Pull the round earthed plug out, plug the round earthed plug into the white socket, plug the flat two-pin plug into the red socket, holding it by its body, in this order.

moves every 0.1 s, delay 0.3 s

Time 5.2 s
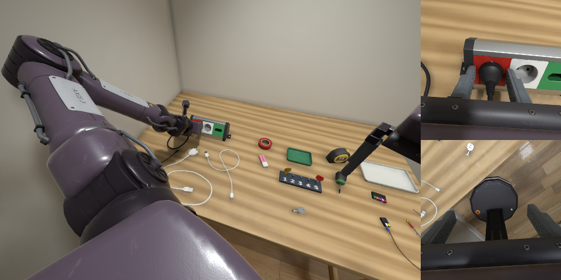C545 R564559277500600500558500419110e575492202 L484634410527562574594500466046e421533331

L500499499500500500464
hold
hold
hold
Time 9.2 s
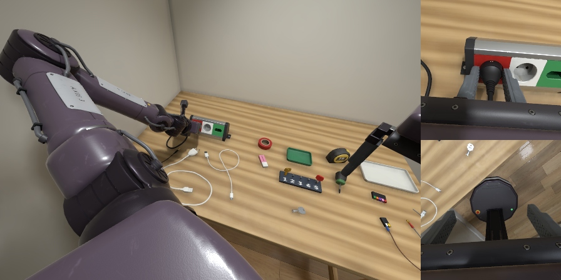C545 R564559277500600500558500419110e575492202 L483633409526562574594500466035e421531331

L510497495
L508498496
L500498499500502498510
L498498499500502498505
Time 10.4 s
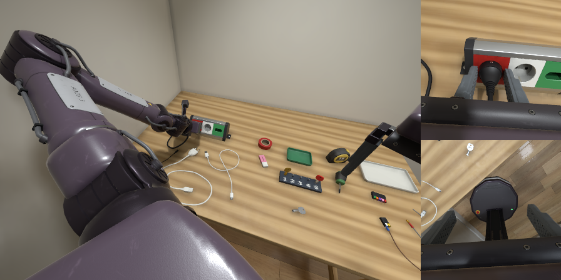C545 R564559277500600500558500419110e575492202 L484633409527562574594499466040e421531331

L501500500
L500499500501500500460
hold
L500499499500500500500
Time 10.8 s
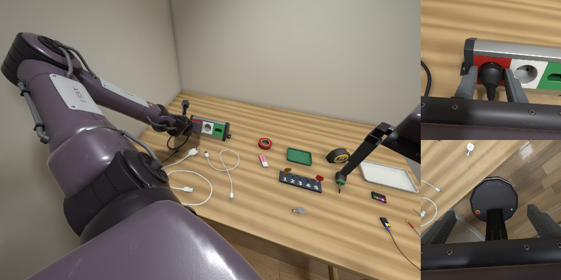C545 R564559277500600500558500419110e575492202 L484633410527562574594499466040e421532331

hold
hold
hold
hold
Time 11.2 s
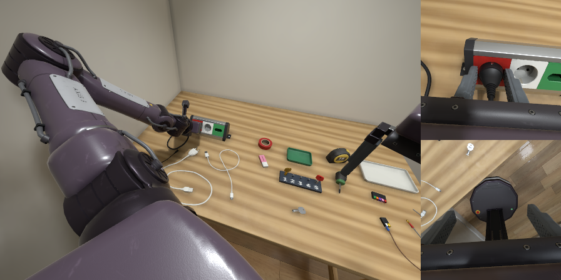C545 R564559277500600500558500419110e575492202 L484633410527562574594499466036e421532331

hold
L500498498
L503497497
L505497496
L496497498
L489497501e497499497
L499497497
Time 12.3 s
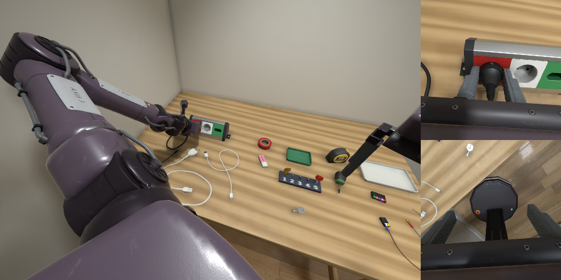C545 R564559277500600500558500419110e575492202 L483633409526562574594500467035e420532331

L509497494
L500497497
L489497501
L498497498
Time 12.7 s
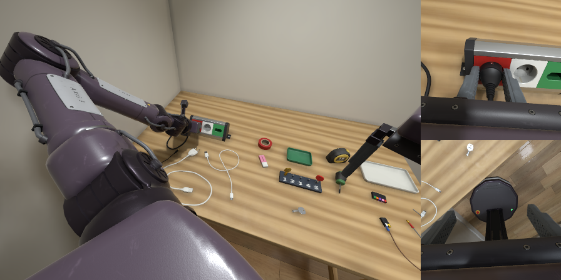C545 R564559277500600500558500419110e575492202 L483633409526562574594500467035e420532331

L509497494
L501497497
L490497501
L498497498
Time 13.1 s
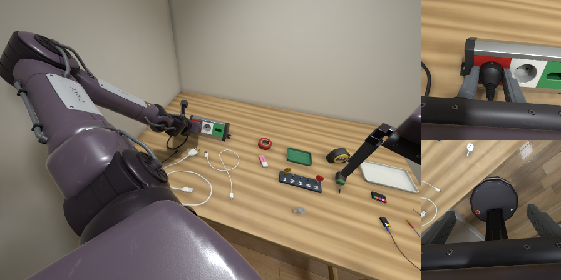C545 R564559277500600500558500419110e575492202 L483633409526562574594500467035e420532331

L509497495
L501497498
L490498501
L498498498
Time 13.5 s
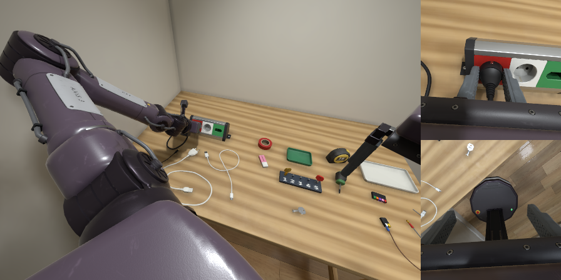C545 R564559277500600500558500419110e575492202 L483633409526562574594500467035e421532331

L509497495
L501497498
L490498501
L498497498
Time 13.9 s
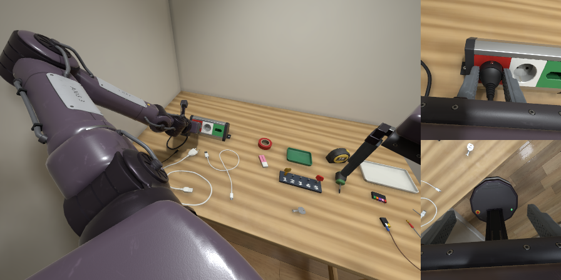C545 R564559277500600500558500419110e575492202 L483633409526562574594500467035e421532331

L509497495
L501497498
L490497502
L498497499
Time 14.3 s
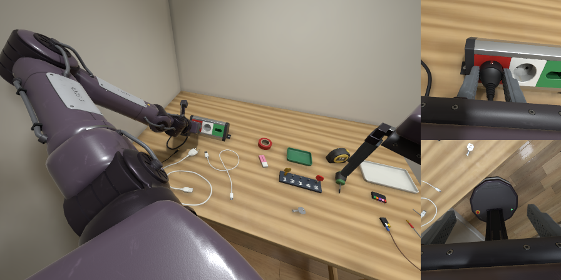C545 R564559277500600500558500419110e575492202 L483633409526562574594500467035e421531331

L509497495
L501497498
L490497502
L498497499
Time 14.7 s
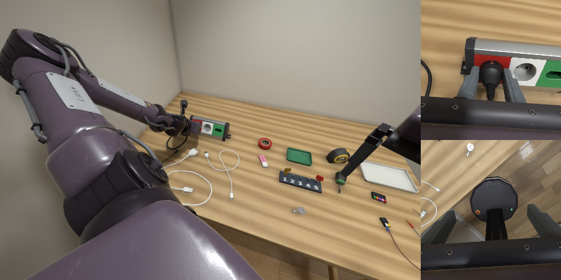C545 R564559277500600500558500419110e576492202 L483633408526562574594500467035e421531331

L509497495
L501497498
L487497503
L485497504
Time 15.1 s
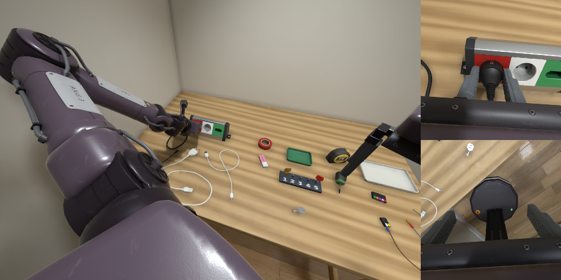C545 R564559277500600500558500419110e576492202 L483633408526562574594500467035e421531331

L487498503
hold
L487498503
hold
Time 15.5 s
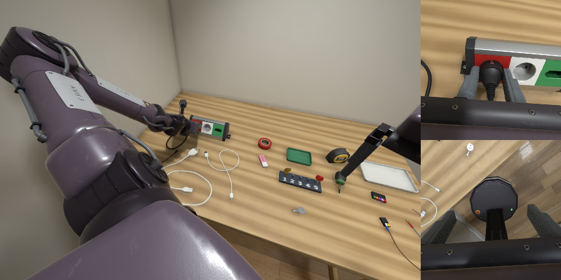C545 R564559277500600500558500419110e575492202 L482633409530563572593497464035e420529330

L488498503
L493498501
L499498500
L500498499
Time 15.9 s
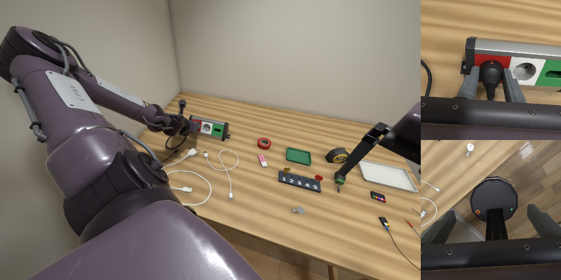C545 R563559277500600500558500419110e574492203 L482633408530562572593497464035e420529330

L500498499
hold
L500498500
hold
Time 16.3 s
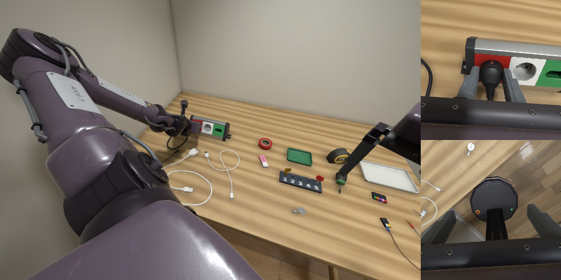C545 R563559277500600500558500419110e576492202 L484633408528562573594498465035e421530330

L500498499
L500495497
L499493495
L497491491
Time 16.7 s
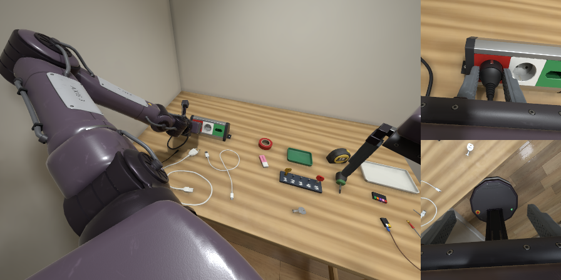C545 R564559277500600500558500419110e576492202 L484633408527562573594499466035e421530331

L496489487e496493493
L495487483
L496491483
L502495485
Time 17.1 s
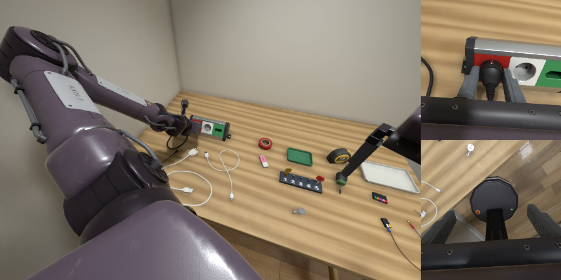C546 R564559276500600499558500419110e576492201 L483631406527563573594499466035e420528327

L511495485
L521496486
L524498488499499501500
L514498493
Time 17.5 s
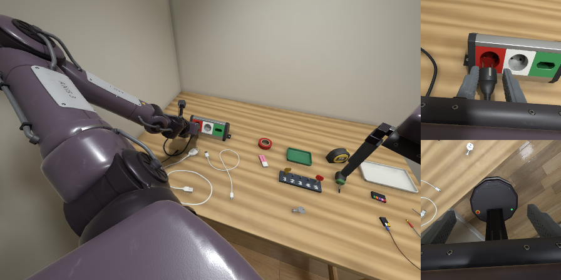C545 R564559277500600500558500419110e576492203 L483627400527562574594499466025e420524326

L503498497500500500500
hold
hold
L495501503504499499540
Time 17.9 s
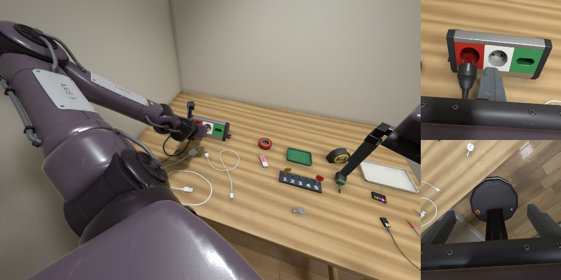C545 R564559277500600500558500419110e575492202 L490627396526563574594500467000e419527327

L490502507509498497540
L485504510512497496540
L481504512514496496540
L483503510512497497540
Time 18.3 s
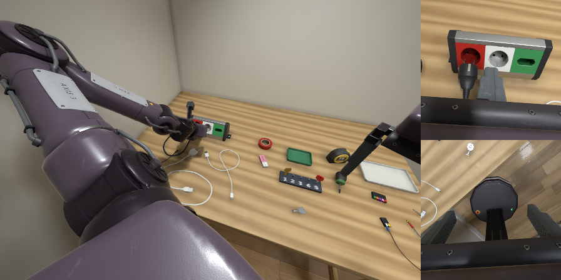C545 R564559277500600500558500419110e576492202 L489627398526559576595500468000e420528328

L488502506508498498540
L494500502505499499537
hold
hold
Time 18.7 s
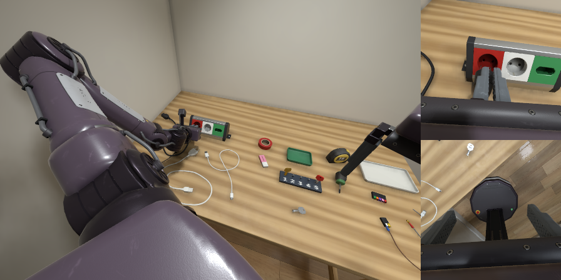C545 R564559277500600500558500419110e576492202 L482629402525544586596500472021e423533333

hold
hold
hold
L500506498501500499500
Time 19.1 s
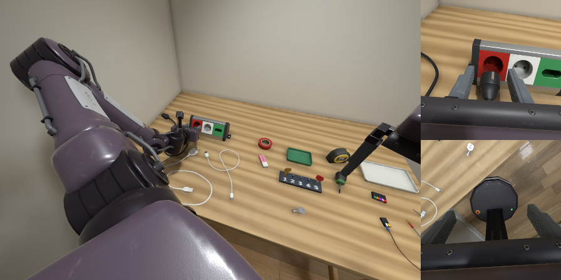C545 R564559277500600500558500419110e576492202 L481629403525541588596500473050e423534333

L500512498502500499500
L500513498
L500510498
L499508498
L499507498
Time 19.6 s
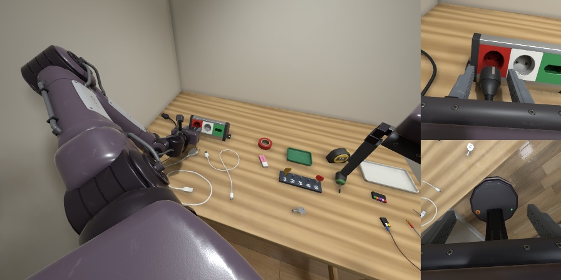C545 R564559277500600500558500419110e576492202 L481634403525539588596500473050e424539335

L500504499
hold
hold
L500498498500501500460
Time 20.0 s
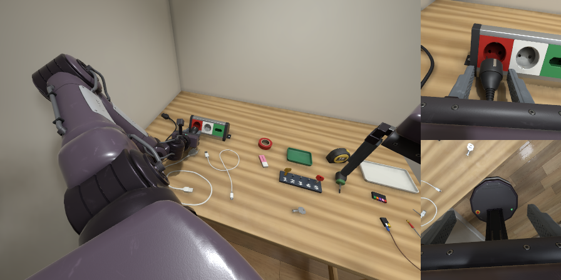C545 R564559277500600500558500419110e576492202 L481637403525539588596500473050e424543337

L500498498500501500460
L499499499500500500460
hold
L500499499501500500460
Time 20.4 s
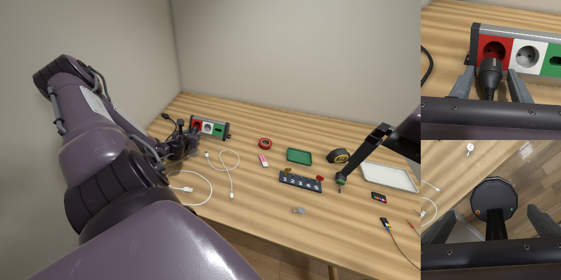C545 R564559277500600500558500419110e576492202 L481637403526539588596500472050e424542336

L500499498501500500490
L500499498500500500490
L500498499500500500490
hold
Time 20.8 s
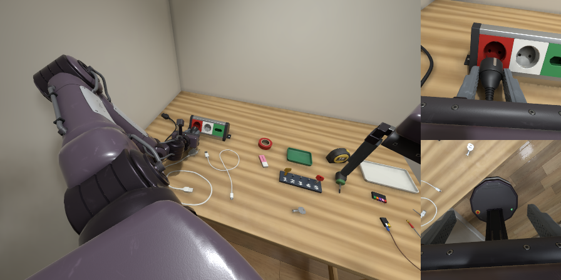C545 R564559277500600500558500419110e576492202 L481637403526539589596500472035e424543337

hold
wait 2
L499492495
L499485493499500500500
L502485492496500499500
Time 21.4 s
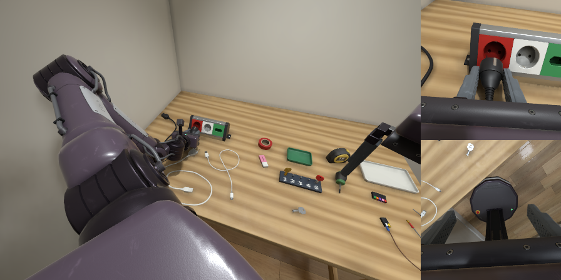C545 R564559277500600500558500419110e576492202 L481637403526539588596500472035e424543337

L505488493493500499500
L508492493489500499500
L512494493486500499500
L512495493484500499500
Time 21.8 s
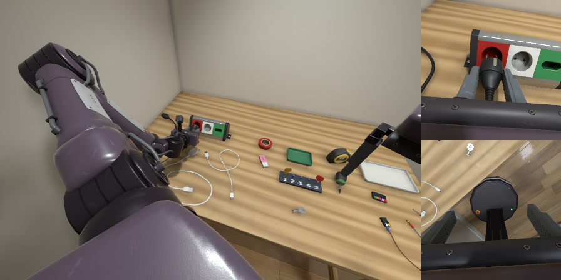C545 R564559277500600500558500419110e576492202 L482632400526544586596498472035e423534333

L512494493484499498500
L512494493483499499500
L512495492483500499500
L510495493485500499500
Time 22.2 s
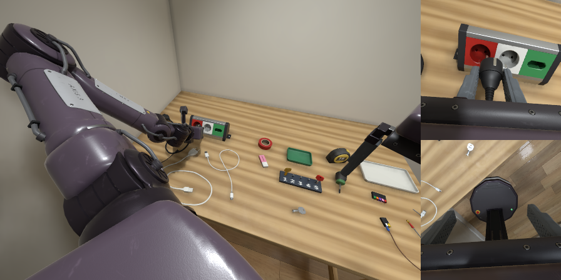C545 R564559277500600500558500419110e576492202 L487630398527561574596489474035e420527328

L509496494488499500500
L507499499492499500500
L505502504496500500500
L503501503498500500500
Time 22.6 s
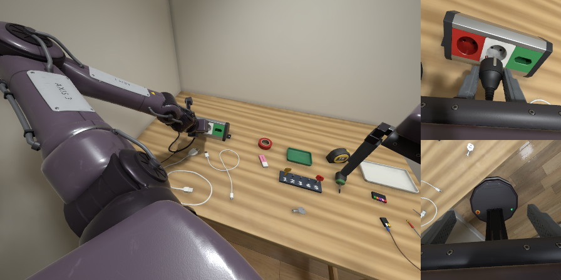C545 R564559277500600500558500419110e576492202 L492628395527576558596483478035e419527327

hold
hold
hold
hold
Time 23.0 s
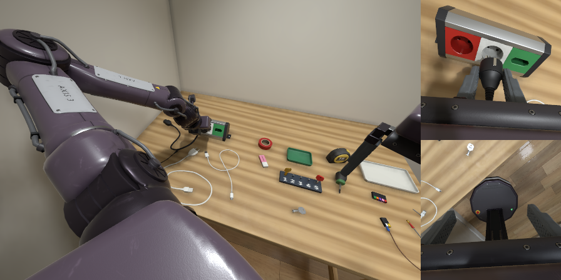C545 R564559277500600500558500419110e576492202 L494629396527579555596482479035e420530329

hold
L502504506
L504507511500501500500
L504507512
L503506510
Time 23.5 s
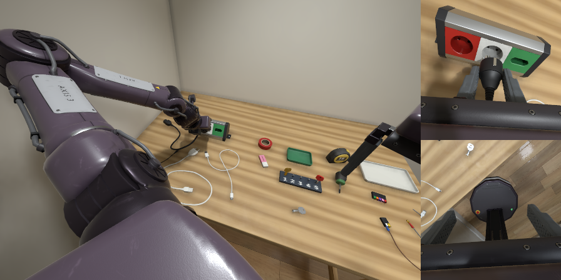C545 R564559277500600500558500419110e576492202 L494629397527579555596482479035e420531330

L503505508
L503503507
L503503507
L503505508
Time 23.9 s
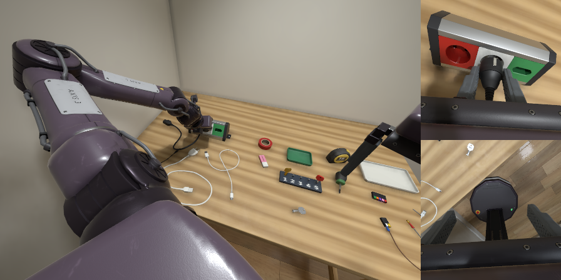C545 R564559277500600500558500419110e576492202 L496633402528579555596482478035e422536333

L502505508
hold
hold
hold
